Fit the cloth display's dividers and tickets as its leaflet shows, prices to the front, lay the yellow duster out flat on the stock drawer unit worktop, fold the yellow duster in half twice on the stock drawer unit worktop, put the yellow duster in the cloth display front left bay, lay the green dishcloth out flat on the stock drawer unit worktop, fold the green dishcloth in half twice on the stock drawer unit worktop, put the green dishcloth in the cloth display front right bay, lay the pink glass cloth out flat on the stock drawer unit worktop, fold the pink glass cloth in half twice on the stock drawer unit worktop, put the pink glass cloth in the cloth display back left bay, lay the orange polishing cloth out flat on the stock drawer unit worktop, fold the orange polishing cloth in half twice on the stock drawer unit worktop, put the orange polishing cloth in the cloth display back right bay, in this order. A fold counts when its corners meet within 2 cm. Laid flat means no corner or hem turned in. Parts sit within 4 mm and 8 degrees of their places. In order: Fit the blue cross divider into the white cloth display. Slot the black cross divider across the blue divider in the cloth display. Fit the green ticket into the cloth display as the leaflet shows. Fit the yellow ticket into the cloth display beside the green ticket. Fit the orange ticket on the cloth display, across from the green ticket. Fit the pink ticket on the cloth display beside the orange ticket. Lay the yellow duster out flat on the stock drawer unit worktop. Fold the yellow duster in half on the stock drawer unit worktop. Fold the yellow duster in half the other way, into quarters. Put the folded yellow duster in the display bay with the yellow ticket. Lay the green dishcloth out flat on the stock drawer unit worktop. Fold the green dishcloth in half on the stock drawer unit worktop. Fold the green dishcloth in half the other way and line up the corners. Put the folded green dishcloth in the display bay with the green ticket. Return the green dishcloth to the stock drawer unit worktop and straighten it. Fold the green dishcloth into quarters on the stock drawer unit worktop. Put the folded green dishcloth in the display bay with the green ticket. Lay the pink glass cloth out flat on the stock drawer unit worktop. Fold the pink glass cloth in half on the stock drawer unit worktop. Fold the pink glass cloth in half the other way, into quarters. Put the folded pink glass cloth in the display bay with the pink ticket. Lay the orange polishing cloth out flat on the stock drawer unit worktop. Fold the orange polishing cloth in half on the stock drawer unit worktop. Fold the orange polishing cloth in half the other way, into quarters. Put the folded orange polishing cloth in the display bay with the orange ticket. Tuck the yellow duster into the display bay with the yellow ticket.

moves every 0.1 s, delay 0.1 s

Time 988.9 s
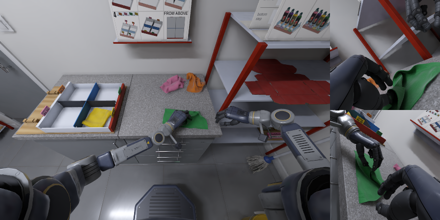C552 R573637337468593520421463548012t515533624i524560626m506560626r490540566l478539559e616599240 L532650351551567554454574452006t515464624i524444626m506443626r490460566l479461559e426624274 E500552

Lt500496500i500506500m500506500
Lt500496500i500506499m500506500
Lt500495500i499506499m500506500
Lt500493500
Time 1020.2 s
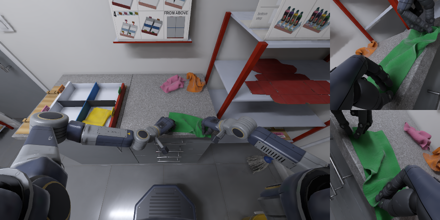C552 R555651330500600501447499585000t514541625i524545624m507547626r490540558l479540552e622589250 L509654335527591530439541432005t515463624i524443625m506443625r490460566l479461559e406587298 E500552

R505495500504505502500l500501499
R507495500504506502500r499501499l500501499
R508495500504506502500 L499503499t499509502
R507494500504506502500r500501499
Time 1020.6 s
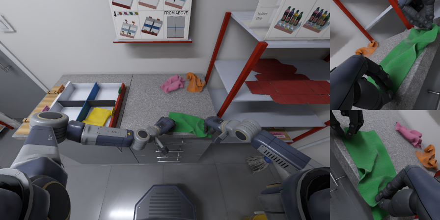C552 R558649330497600506454493589000t514541625i524545624m507547626r490541557l478541551e621592244 L509654335527591530439541432005t515463624i524443625m506443625r490460566l479461559e406587298 E500552

R507495500504506502500r500502499
R508496499504507501500
R508497499504507501500
R508497500504506502500
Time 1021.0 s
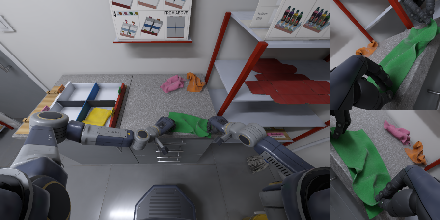C552 R561647330496599513463486592000t514541625i524545624m507547626r490543556l478542551e618595236 L509654335527591530439541432005t515463624i524443625m506443625r490460566l479461559e406587298 E500552

R506498500503505501500
R504499500502503501500 Lt500508502
R502500500501502500500
hold
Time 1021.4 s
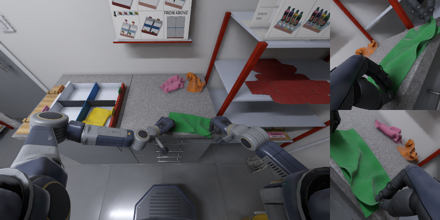C552 R564647331495599516469483593000t514541625i524545624m507547626r490543556l478542551e617597232 L509654335527591530439541432005t515463624i524443625m506443625r490460566l479461559e406587298 E500552

R499499499500500500500
hold
Lt499509502
L500502499
L500501499
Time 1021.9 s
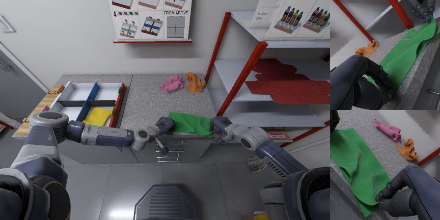C552 R564647331495599516469483593000t514541625i524545624m507547626r490543556l478542551e617597232 L509654335527591530439541432005t515463624i524443625m506443625r490460566l479461559e406587298 E500552

L500501498
L500501496
L500500494
L499501493
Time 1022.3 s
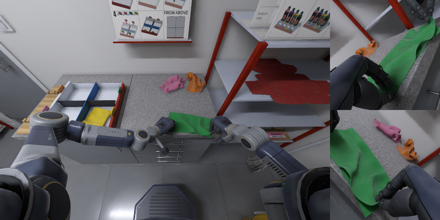C552 R564647331495599516469483593000t514541625i524545624m507547626r490543556l478542551e617597232 L509653334527591530439541432007t514465625i524443625m506443625r490460566l479461559e406587298 E500552

L499501494t501506501
L499501494
L500501494t501505501
L500501494t501504501
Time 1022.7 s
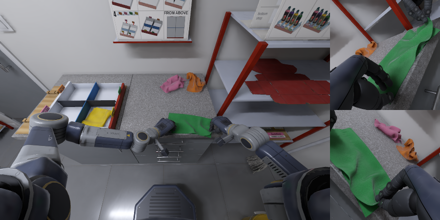C552 R564647331495599516469483593000t514541625i524545624m507547626r490543556l478542551e617597232 L509653332527591530439541432008t514466625i524443625m506443625r490460566l479461559e406588297 E500552

L500501494t501503501
hold
Lt501503500
L499501498t502502500
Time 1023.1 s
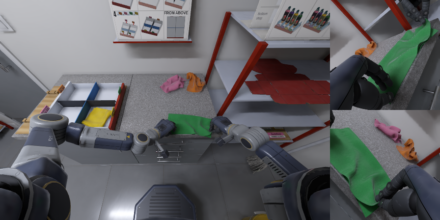C552 R564647331495599516469483593000t514541625i524545624m507547626r490543556l478542551e617597232 L509653331527591530439541432007t515465624i524443625m506443625r490460566l479461559e406589297 E500552

hold
Lt501503501i500499500m500499500
L499496498501500500500t501503501
L499492497502499499500t501508501i500494500m500494500
L497491496503498497500t500506500
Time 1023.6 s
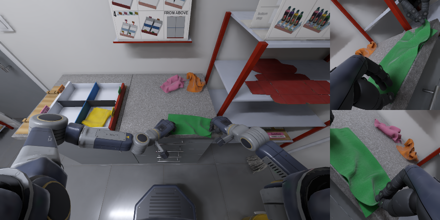C552 R564647331495599516469483593000t514541625i524545624m507547626r490543556l478542551e617597232 L509652331527591531439541432010t516467625i524442625m506442625r490460566l479461559e405588297 E500552

L495491493505496496500t499502499
L492493490507494495500t499506499i500491500m500491500
L492496489508493494500t499502499i500496500m500496500
L494503490508492494500t500510500i500489500m500489500e498528472
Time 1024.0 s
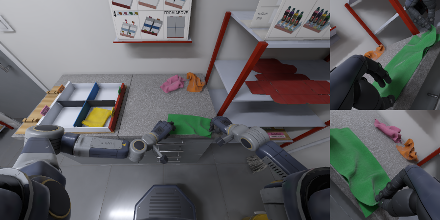C552 R564647331495599516469483593000t514541625i524545624m507547626r490543556l478542551e617597232 L506649328531585542449552432027t515474624i524432625m506432625r490460566l479461559e401597287 E500552

L497510491508492494500t500504500i500496500m500496500e504528475
L498514493509492494500t500511500i500489500m500489500e507527477
L498514493509492495500t500504500i500497500m500497500
L498511494507494496500t500511500i500490500m500490500
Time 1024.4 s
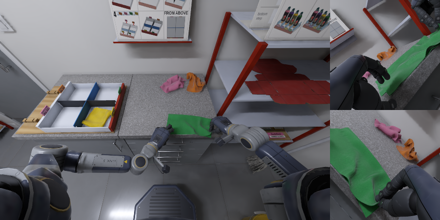C552 R564647331495599516469483593000t514541625i524545624m507547626r490543556l478542551e617597232 L505654325531576557462565434045t515483624i524423625m506423625r490460566l479461559e404609277 E500552

L499508496504496497500t500513500i500488500m500488500
L499504498
hold
hold
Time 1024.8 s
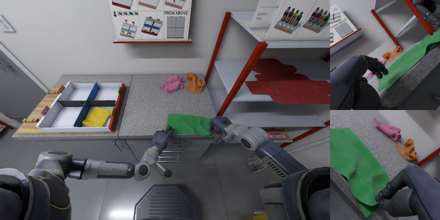C552 R564647331495599516469483593000t514542625i524545624m507547626r490543556l478542551e617597232 L505656324531573560466568435069t515496624i524411625m507411625r490460566l479461559e405612275 E500552

hold
L499503498
L499507497
L499508497
L500508497
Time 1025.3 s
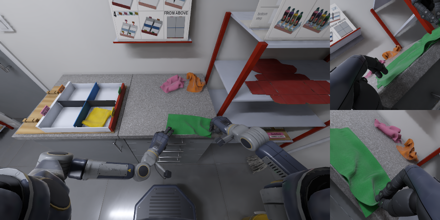C552 R564647331495599516469483593000t514541625i524545624m507547626r490543556l478542551e617597232 L505659324531573560466568435070t515496624i524411625m507411625r490460566l479461559e406612274 E500552

L500508496
L499508497
L499505498
hold
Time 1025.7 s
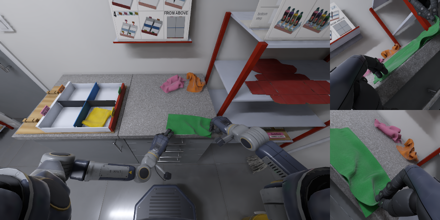C552 R564647331495599516469483593000t514541625i524545624m507547626r490543556l478542551e617597232 L505662323531573560466568435070t515496624i524411625m507411625r490460566l479461559e407613274 E500552

hold
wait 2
L500501499
hold
L499501499
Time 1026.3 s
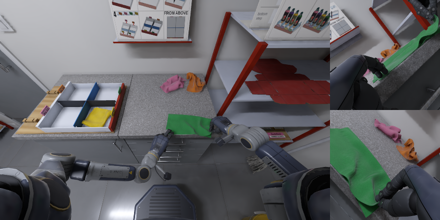C552 R564647331495599516469483593000t514541625i524545624m507547626r490543556l478542551e617597232 L505662323531573560466568435070t515496624i524411625m507411625r490460566l479461559e407613274 E500552

L499501499
L499501499
L500501498
L500501495
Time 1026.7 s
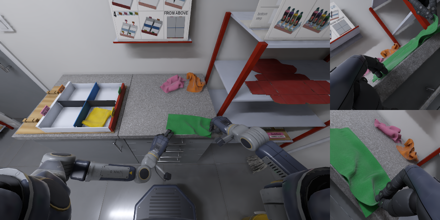C552 R564647331495599516469483593000t514541625i524545624m507547626r490543556l478542551e617597232 L505663323531573560466568435070t515496624i524410625m507410625r490460566l479461559e407614274 E500552

L500501493
L499500492
L499500493
hold
